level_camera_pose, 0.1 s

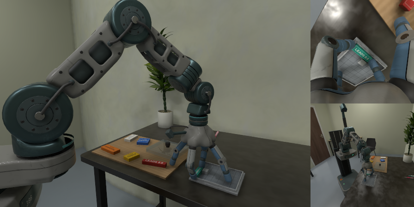R 137 327 571, 1 100 0, 56 -1 83, 52, tips 0 -35 157, 97 0 156, 0 36 158, -98 0 155. Camera 355, 0 17 99, 100 2 0
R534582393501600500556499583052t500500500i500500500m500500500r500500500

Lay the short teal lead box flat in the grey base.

R534582393501600500556499583056t500497500i501500500m500503500
